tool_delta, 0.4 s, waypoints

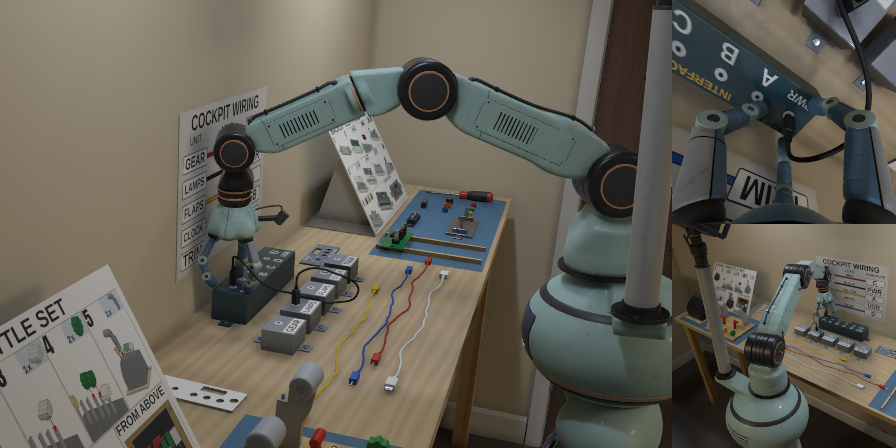R -151 559 1480, 2 100 8, -21 8 -97, 55, tips 0 -30 147, 32 20 147, -33 19 148. Base. Camera 636, 2 29 96, 100 -7 0

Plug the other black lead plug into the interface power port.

R500501502500500500488t500503500i493498501m509495498 B500500500
